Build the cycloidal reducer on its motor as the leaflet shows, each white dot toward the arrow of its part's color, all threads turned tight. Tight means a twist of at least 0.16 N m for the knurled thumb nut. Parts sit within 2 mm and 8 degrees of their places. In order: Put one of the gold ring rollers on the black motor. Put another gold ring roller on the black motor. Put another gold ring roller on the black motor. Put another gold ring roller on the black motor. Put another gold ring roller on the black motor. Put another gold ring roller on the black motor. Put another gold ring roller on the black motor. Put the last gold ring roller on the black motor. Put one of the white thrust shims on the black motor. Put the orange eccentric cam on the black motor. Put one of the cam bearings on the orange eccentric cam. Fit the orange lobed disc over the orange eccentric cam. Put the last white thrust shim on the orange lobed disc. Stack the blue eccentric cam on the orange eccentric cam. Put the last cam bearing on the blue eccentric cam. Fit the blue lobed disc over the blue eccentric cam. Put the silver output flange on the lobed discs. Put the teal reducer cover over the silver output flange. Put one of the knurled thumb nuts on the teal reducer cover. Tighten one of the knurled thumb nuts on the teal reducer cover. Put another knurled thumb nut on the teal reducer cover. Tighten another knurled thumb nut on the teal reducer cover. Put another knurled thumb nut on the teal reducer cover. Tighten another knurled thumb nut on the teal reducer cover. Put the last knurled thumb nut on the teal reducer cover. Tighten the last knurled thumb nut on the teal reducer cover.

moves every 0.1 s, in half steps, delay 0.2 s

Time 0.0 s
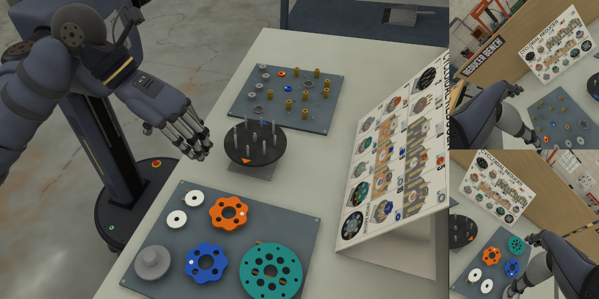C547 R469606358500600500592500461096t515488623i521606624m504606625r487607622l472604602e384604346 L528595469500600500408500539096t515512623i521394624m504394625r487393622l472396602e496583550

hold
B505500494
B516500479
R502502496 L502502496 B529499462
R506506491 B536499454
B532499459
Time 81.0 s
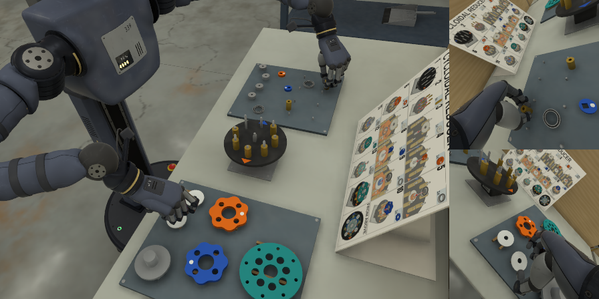C547 R455669360500600500600500490031t515515608i516579609m506543575r490540566l478539560e352615345 L563671473500600500466500594007t515465624i523443625m506443625r490460560l479460554e510621560

L487444488500498500500
L470434476r499499498l500499498
L450442459499498501500e506478495
L435458445497498500500
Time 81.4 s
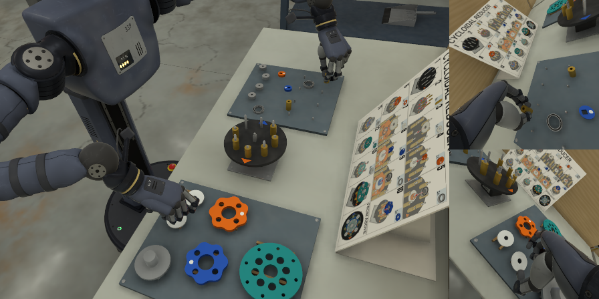C547 R455669361500600500600500490031t515515608i516579609m506543575r490540566l478539560e352615345 L560660471500600500465500594007t515465624i523443625m506443625r490459557l478459552e510618560

L429466438497498500500r500498499
L427468436t501485495i499508497m500508497
L427468436499498501500t501483494i498509497r500499500
L427466436t502481493i498510496m499509496
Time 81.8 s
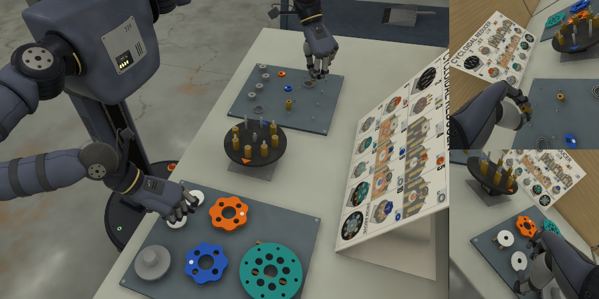C547 R455669361500600500600500490031t515515608i516579609m506543575r490540566l478539560e352615345 L546652458500600498464502593007t515465624i524444625m506443625r490457556l478458551e512615557

L426466438497498500500e519486459
L426468438497498500500m499510495
L427468439497498500500
L427468436497498500500t501485495i498508497m500508497
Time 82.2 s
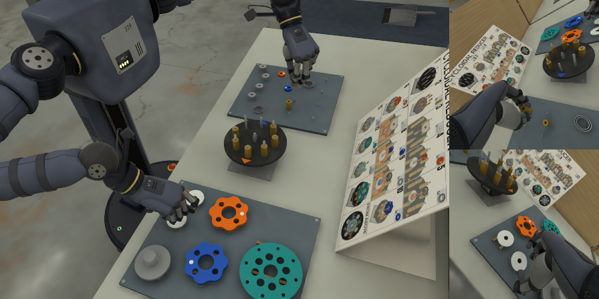C547 R455668360500600500600500490031t515515608i516579609m506543575r490540566l478539560e352615345 L530645445500600497462503593006t515464624i524444625m506443625r490457556l478458551e517613548

L427470436t501486495i498507497m500507497
L424474436500498500500t501487496i499506498m500506498
L426482438497496500500m500506497e513480421
L430488439
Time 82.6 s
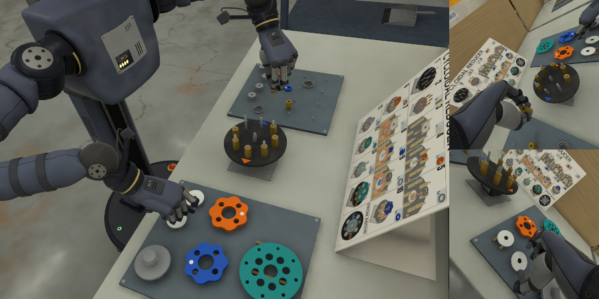C547 R455669360500600500600500490031t515515608i516579609m506543575r490540566l478539560e352615345 L514638431501600496461504592006t515465624i524444625m506443625r490457556l478458551e521611533

L438496448t501486495i498508497m500507496
L449506457
L469518474499498501500m500507497
L488524489
